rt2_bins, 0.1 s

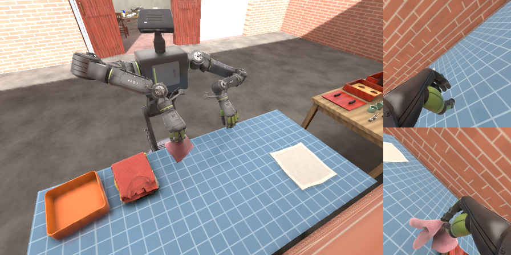R 525 -95 1035, 10 2 -100, 98 19 10, 1, tips 11 35 125, 22 48 125, 9 55 128, -13 48 122, -28 49 109. L 448 222 932, 17 1 -99, -98 -2 -17, 26, tips 15 -26 124, 21 -67 125, 4 -68 125, -13 -68 121, -28 -70 109. Base. Camera 1042 -286 1607, -66 32 -68, 43 90 0

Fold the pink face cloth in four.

0 128 128 128 128 128 128 255 128 128 128 128 128 128 128 128 128 128 128 128 128 128 128 128 128 128 128 128 128 186 128 128 128 128 128 128 128 128 128 128 128 128 128 128 128 129 103 128
